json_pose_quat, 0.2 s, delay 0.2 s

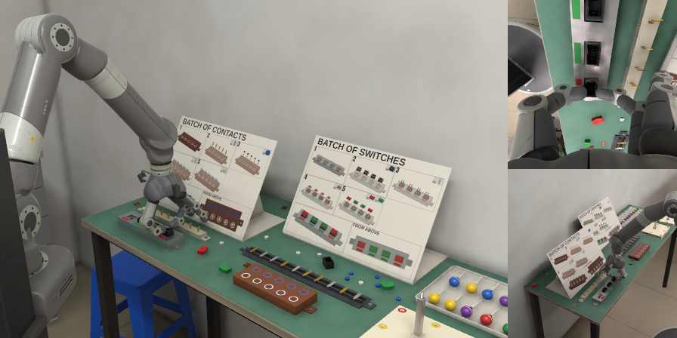R 499 -222 40, 3 -2 -100, 77 -63 4, 14, tips 0 -21 157, 30 111 168, 0 16 159, -30 111 168. Base. Camera -937 -588 760, 93 8 -35, 8 -100 -1
{"arm": {"position": [0.499, -0.222, 0.040], "rotation": [0.018, 0.904, 0.428, 0.009], "gripper": 0.014, "thumb": [0.000, -0.021, 0.157], "index": [0.030, 0.111, 0.168], "middle": [0.000, 0.016, 0.159], "ring": [-0.030, 0.111, 0.168]}, "base": [0.000, 0.000, 0.000]}

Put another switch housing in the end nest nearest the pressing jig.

{"arm": {"position": [0.500, -0.220, 0.038], "rotation": [0.017, 0.904, 0.427, 0.008], "gripper": 0.000, "thumb": [0.000, -0.019, 0.157], "index": [0.030, 0.116, 0.163], "middle": [0.000, 0.013, 0.159]}}
